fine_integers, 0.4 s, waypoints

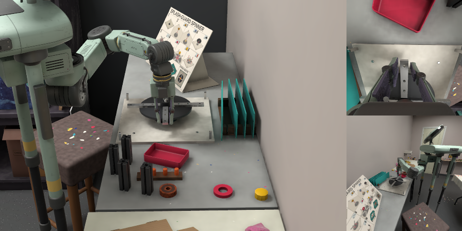R 540 -91 72, 3 -2 -100, -87 50 -3, 30. Base. Camera -196 -1456 908, 43 77 -47, 87 -50 -2
54020,-9080,7224,-15666,27016,-458,2977,0,0,0

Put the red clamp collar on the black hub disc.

53985,-9401,8915,-15625,26984,-643,2981,-22,15,1
